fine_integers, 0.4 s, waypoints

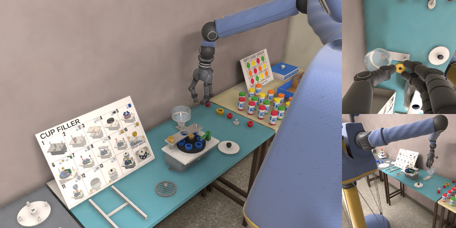R 787 -364 198, 5 12 -99, -100 -7 -5, 14, tips 0 -18 176, 15 19 178, -15 16 177. Base. Camera -128 696 961, 62 -59 -52, -69 -72 -1
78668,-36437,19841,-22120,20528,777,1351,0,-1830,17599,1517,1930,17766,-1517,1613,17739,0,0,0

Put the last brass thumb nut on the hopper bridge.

71757,-27510,19832,-26227,15321,1271,41,0,-237,16940,1517,554,17271,-1517,350,17247,1,0,1
